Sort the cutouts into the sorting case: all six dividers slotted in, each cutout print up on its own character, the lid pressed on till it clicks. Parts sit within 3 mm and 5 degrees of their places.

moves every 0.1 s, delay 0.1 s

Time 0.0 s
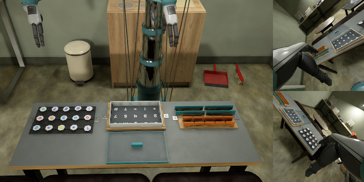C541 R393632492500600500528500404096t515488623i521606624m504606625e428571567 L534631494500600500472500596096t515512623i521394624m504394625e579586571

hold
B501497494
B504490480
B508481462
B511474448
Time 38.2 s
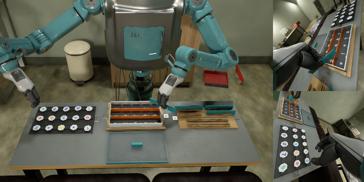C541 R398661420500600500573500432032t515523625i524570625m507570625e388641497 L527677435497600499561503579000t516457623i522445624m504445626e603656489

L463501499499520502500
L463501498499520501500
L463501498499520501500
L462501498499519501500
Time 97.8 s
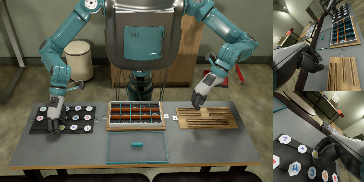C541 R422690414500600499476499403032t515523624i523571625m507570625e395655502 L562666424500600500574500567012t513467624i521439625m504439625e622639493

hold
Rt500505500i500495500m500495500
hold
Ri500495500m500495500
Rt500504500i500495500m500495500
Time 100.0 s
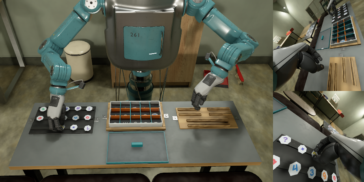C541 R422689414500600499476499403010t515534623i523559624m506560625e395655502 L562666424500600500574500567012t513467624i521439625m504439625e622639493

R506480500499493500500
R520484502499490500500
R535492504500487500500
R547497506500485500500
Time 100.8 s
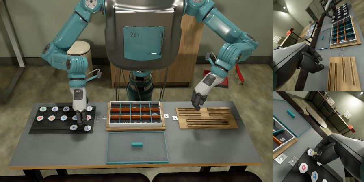C541 R450683417500600498510498401010t515535623i523559624m506560625e401657496 L562666424500600500574500567012t513467624i521439625m504439625e622639493

R554500506500484499500
R553500506500484499500
R551501506500485500500
R545502506500487500500
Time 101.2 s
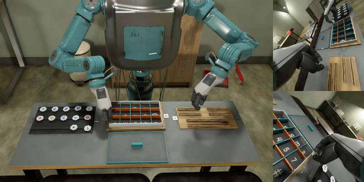C541 R472683420500600498533498406010t515535623i523559624m506560625e411660490 L562666424500600500574500567012t513467624i521439625m504439625e622639493

R537503505500490500500
R527504503500495499500
R518505502
R509504501
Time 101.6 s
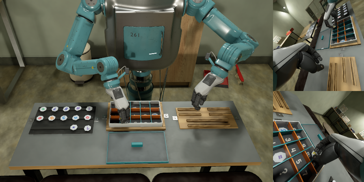C541 R486684422501600498544498410010t515535623i523559624m506560625e420662485 L562666424500600500574500567012t513467624i521439625m504439625e622639493

hold
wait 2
Rt501509497i499497499
Rt500501499i500503500m500501499
Rt500492501i500509501m500508501
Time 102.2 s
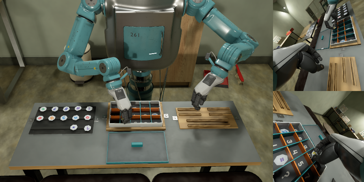C541 R488685422501600498543498410010t515535623i523559624m506560625e421662485 L562666424500600500574500567012t513467624i521439625m504439625e622639493

Rt500489501i501511501m500510501
Rt500489502
hold
Ri500501500
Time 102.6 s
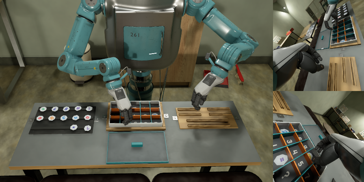C541 R488685422501600498543498410029t515526624i524569625m506570625e421662485 L562666424500600500574500567012t513467624i521439625m504439625e622639493

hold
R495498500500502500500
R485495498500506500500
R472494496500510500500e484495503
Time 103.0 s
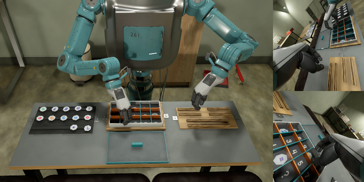C541 R486684422501600498542498409032t515523625i524570625m506571626e421662485 L562666424500600500574500567012t513467624i521439625m504439625e622639493

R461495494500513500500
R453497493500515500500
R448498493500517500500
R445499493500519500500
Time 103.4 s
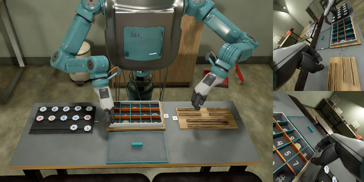C541 R469683419501600498523498403032t515523625i524570625m506571626e413660488 L562666424499600500574500567012t513467624i521439625m504439625e622639493

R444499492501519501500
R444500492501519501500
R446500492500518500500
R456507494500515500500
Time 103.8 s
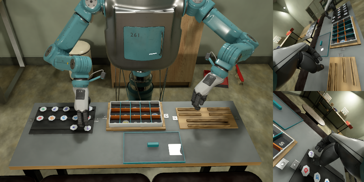C541 R446682416500600499496499400032t515523625i524570625m506571626e404658494 L562666424499600500574500567012t513467624i521439625m504439625e622639493

R472516496500510501500
R486521498500505501500
R495518499
R499511500
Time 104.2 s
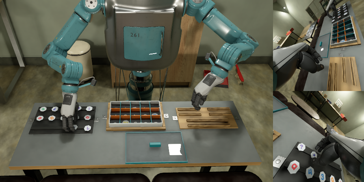C541 R435689414500600499483499401032t515523625i524570625m506571626e400658499 L562666424499600500574500567012t513467624i521439625m504439625e622639493

hold
hold
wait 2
R500501500t500505500i500497500m500497500
R500501499500501500500t500507500i500495500m500494500
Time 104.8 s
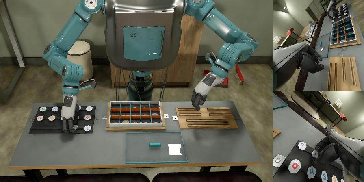C541 R435690414500600498483498401032t515523625i524570625m506571626e400659499 L562666424500600500574500567012t513467624i521439625m504439625e622639493

Rt500507500i500495500
Rt500506500i500495500m500494500
Rt500501500i500495500m500499500
Rt500505499i499498500m500498499
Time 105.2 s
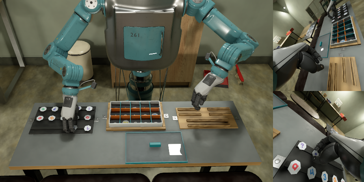C541 R435691414500600498482498402022t515529625i524566626m506565626e401659499 L562666424500600500574500567012t513467624i521439625m504439625e622639493

Rt500508497i499498499m500497498
hold
Rt501509498i500496499m500496499
hold
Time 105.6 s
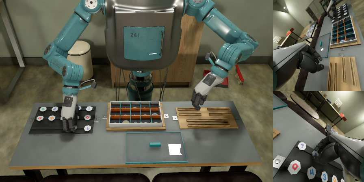C541 R435690414500600498482498402015t515533624i523563625m506563624e401659499 L562666424500600500574500567012t513467624i521439625m504439625e622639493

Rt500504499m500497499
Rt500505499i499498499m500497499
Rt500506498i499498499m500496499
Rt501507498i499497499
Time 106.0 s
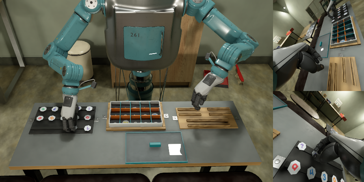C541 R435690414500600498482498402010t515536623i524561625m506562625e401659499 L562666424500600500574500567012t513467624i521439625m504439625e622639493

Rt501508497m500495498
hold
Rt501510497i500496499m500494498
hold
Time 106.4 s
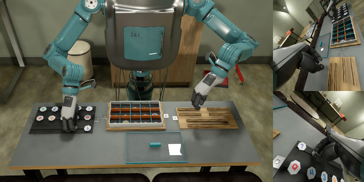C541 R435690414500600498482498402009t515537623i523560624m506562625e401659499 L562666424500600500574500567012t513467624i521439625m504439625e622639493

Rt501511496e496496500
Re488487497
R500502500e482478495
Re481474493
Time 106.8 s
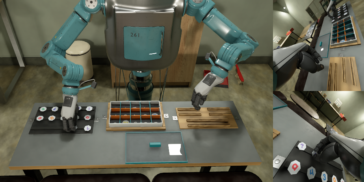C541 R435690414499600498482498402009t516537623i524560624m507562625e399657499 L562666424500600500574500567012t513467624i521439625m504439625e622639493

Re483472493 L500500500
Re485473493
Re487474493
Re489475492
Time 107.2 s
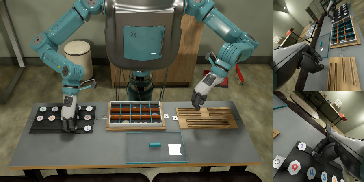C541 R435690414499600498482498402009t515537623i524560624m507562625e392646495 L562666424500600500574500567012t513467624i521439625m504439625e622639493

Re491475493
Re493476493
Re494477493
Re495478493
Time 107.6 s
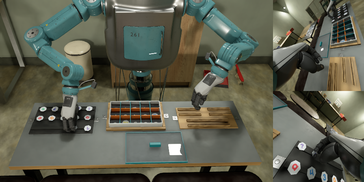C541 R435690414499600498482498402009t515537623i524560624m507562625e388635492 L562666424500600500574500567012t513467624i521439625m504439625e622639493

Re497478492
Re498479493
Re499479493
Re500478492
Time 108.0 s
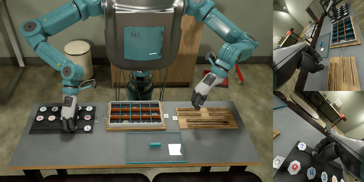C541 R435690414499600498482498402009t515537623i524560624m507562625e387626488 L562666424500600500574500567012t513467624i521439625m504439625e622639493

Re500482494
R500500500
R500499501
R500496500
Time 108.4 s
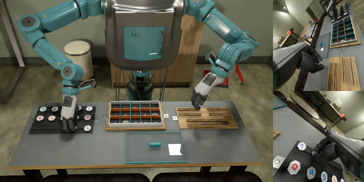C541 R435690414499600498482498402009t515537623i524560624m507562625e387619486 L562666424500600500574500567012t513467624i521439625m504439625e622639493

R501491500
R503483501499501500500
R510481504500503500500
R524486509500504500500
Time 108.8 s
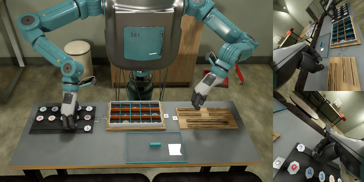C541 R436685415499600498481498402009t515537623i524560624m507562625e387618486 L562666424500600500574500567012t513467624i521439625m504439625e622639493

R539494514500505500500e516501480
R548498517500505500500e524504474
R551499518500505500500e530507471
R552500519500505500500e534509471
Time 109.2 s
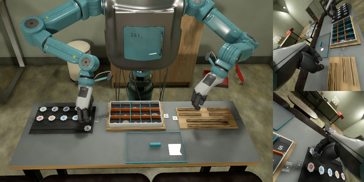C541 R452683421500600498474498403009t515537623i524560624m507562625e393619479 L562666424500600500574500567012t513467624i521439625m504439625e622639493

R553501520500506500500e539511471
R553501520500506500500e545507471 L500500500
R552501520501505500500e550505473
R552500519501505500500e551507477
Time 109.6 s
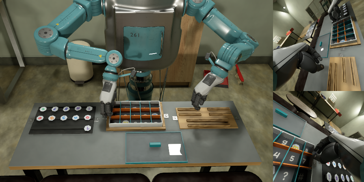C541 R474683429500600498466498406009t515537623i524560624m507562625e409622467 L562666424500600500574500567012t513467624i521439625m504439625e622639493

R552500519500505500500e554511482
R552500520500505500500e556511487
R552500519500505500500e558506490
R551501519500505500500e558505495
